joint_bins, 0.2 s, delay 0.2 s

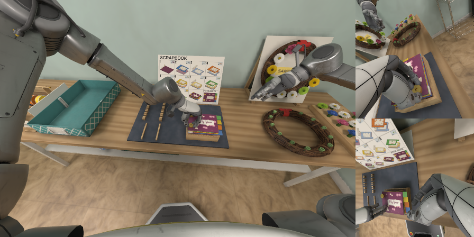R joints 49 87 -54 81 -45 79 -133, 544 -375 236, -38 86 -35, 57 -8 -82, 5, tips 16 35 135, 17 66 135, 7 47 80, -11 44 71. L joints 111 33 -127 107 -3 5 103, 507 -92 100, 0 0 -100, -8 100 0, 15, tips 16 -34 134, 25 -66 135, 5 -65 135, -11 -45 61. Torso joints 670. Base. Head -3 48. Camera 134 -7 566, 67 -3 -75, -5 -100 0

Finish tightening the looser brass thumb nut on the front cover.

128 128 128 128 128 128 128 13 128 128 128 128 128 128 128 128 128 128 128 128 128 128 128 128 128 128 128 1 128 129 129 128 128 128 128 128 128 128 128 128 128 128 128 128 128 128
